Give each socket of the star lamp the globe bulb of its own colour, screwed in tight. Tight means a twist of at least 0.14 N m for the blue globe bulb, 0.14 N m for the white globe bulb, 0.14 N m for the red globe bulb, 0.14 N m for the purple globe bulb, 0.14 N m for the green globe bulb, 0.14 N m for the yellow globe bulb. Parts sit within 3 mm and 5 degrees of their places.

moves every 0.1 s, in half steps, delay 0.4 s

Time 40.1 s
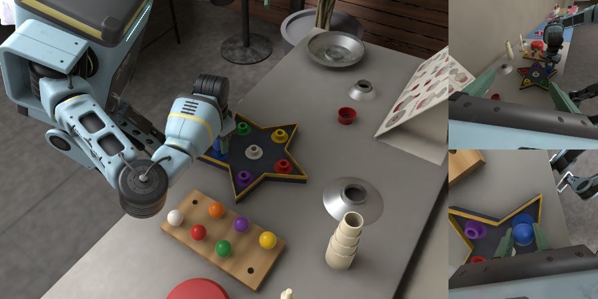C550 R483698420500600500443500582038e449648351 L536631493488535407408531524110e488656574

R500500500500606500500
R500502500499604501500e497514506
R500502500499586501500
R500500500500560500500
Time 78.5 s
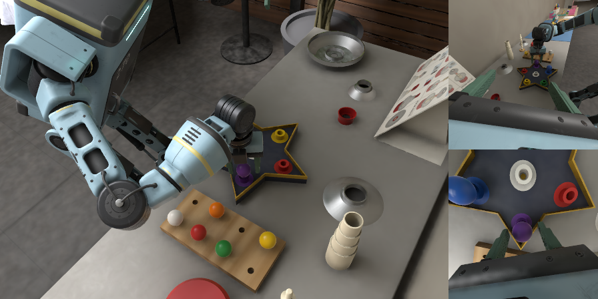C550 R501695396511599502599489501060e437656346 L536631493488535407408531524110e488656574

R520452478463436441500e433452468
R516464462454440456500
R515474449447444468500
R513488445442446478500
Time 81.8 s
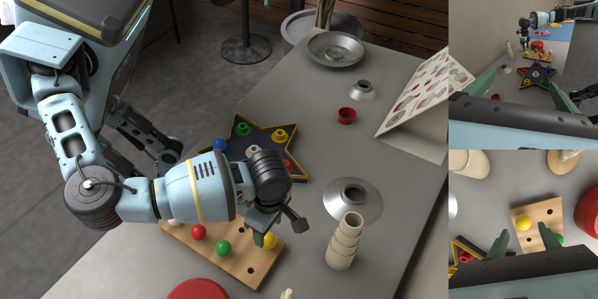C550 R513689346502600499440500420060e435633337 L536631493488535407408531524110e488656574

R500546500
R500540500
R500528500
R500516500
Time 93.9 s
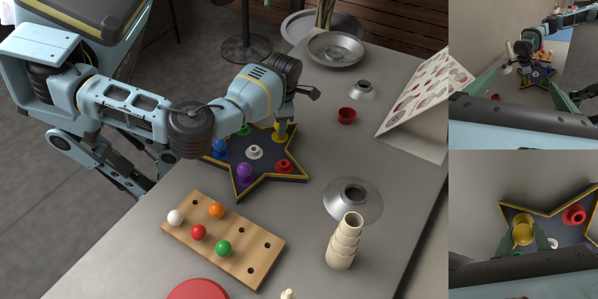C550 R529697434501600500496500400038e473638380 L536631493488535407408531524110e488656574

R500500500500608500500
R500500500500608500500
R500500500500606500500e497520503
R500500500500606500500
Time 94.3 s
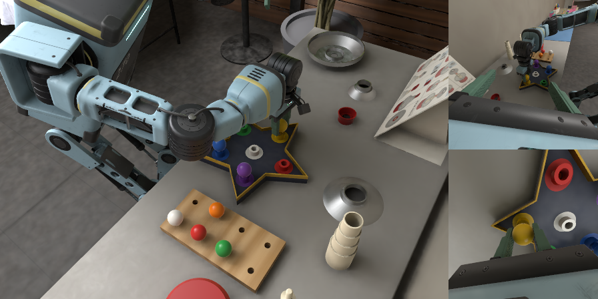C550 R529697434501600500425501434038e473640380 L536631493488535407408531524110e488656574

R500500500500606500500
R500500500500608500500
R500500500500608500500
R500500500500608500500
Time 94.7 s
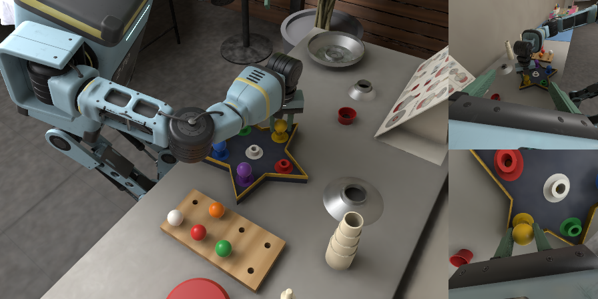C550 R529697434501600500401501510038e473643381 L536631493488535407408531524110e488656574

R500500500500606500500
R500500500500606500500
R500500500500608500500
R500500500500608500500
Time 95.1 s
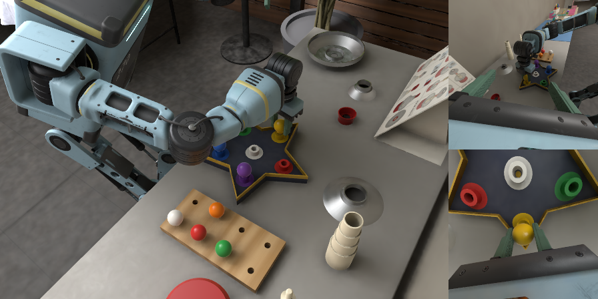C550 R529697434501600500439500579038e472646382 L536631493488535407408531524110e488656574

R500500500500606500500
R500500500500606500500
R500500500500608500500
R500500500500604500500
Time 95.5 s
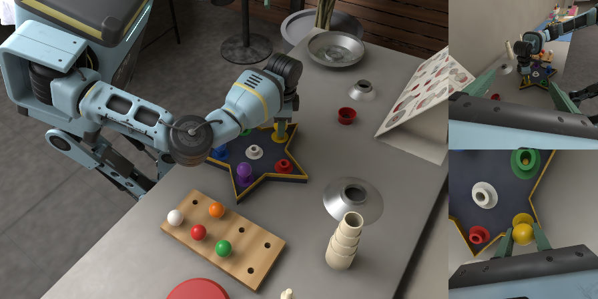C550 R529697434501600500516500599038e471650383 L536631493488535407408531524110e488656574

R500500500500584500500
R500500500501560501500
R500500500500532500500
R500500500500510500500
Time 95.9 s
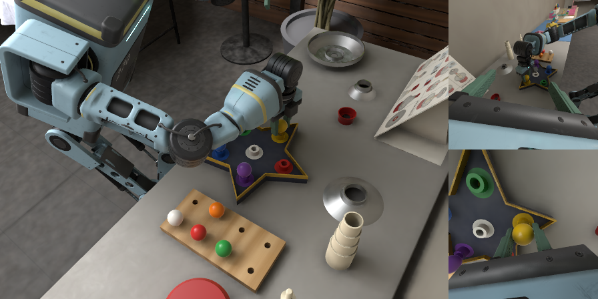C550 R529697434501600500583499556038e470653384 L536631493488535407408531524110e488656574

hold
hold
R500500500500478500510
R500500500500450500500
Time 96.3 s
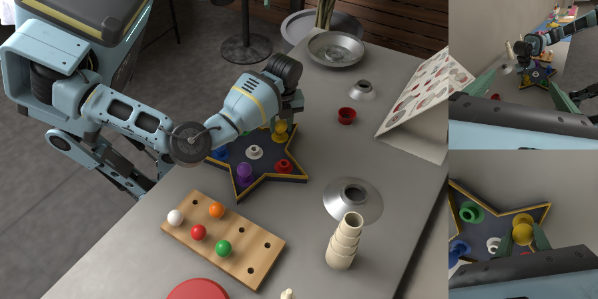C550 R529697434501600501599499512038e470656385 L536631493488535407408531524110e488656574

R500500500500424500500
R500500500500404500500
R499500499500396500500
R500500500500394500500
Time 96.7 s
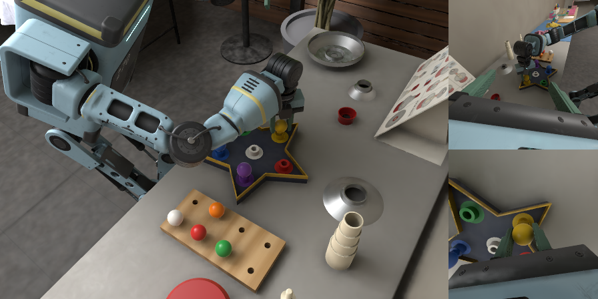C550 R529697434501600501598499518040e470655385 L536631493488535407408531524110e488656574

R500500500500392500500
R500500500500392500500
R500500500500394500500
R500500500501394501500
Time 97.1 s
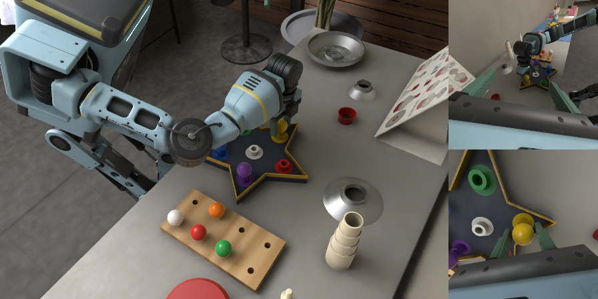C550 R529697434501600500566499575048e471652383 L536631493488535407408531524110e488656574

R500500500501394501500
R501498499501394499500
R500500500501392499500
R500500500500392500500
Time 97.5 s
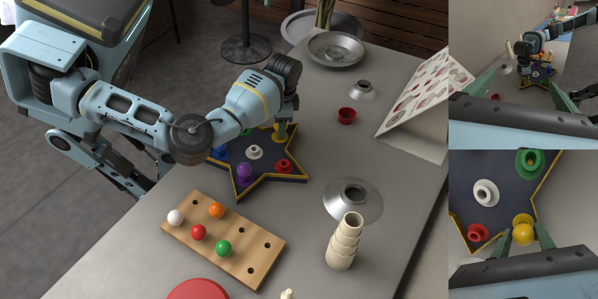C550 R529697434501600500490500599048e472648382 L536631493488535407408531524110e488656574

R500500500500394500500
R500500500500394500500
R500498500500392500500
R500500500500394500500
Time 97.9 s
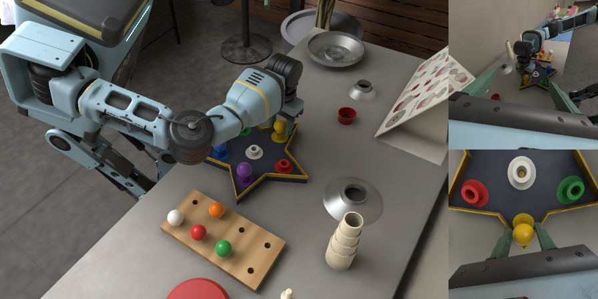C550 R529697434501600500420500561048e472644381 L536631493488535407408531524110e488656574

R500500500501394501500
R500500500501392501500
R500500500501394499500
R500500500500394500500
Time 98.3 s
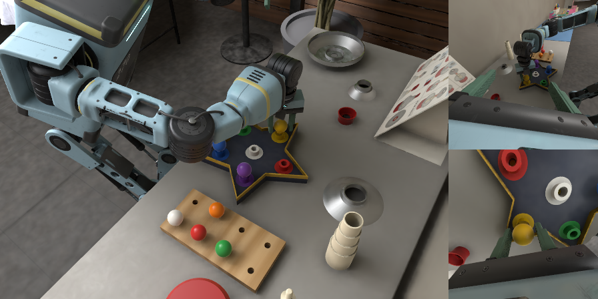C550 R529697434501600500401501483048e473641380 L536631493488535407408531524110e488656574

R500500500500392500500
R501500501500396500500
R500500500500416500500
R500498500500444500484
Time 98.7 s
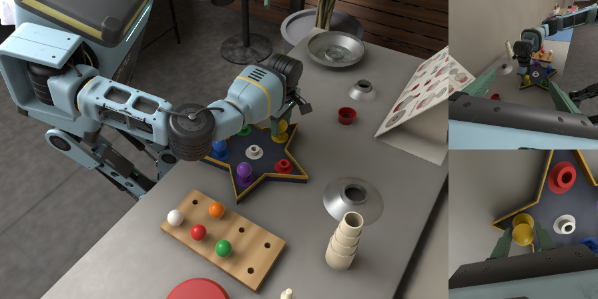C550 R529697434501600501444501417048e473639380 L536631493488535407408531524110e488656574

R500500500500490500500
R500500500500536500500
R500502500500574500500
R500502500500598500500
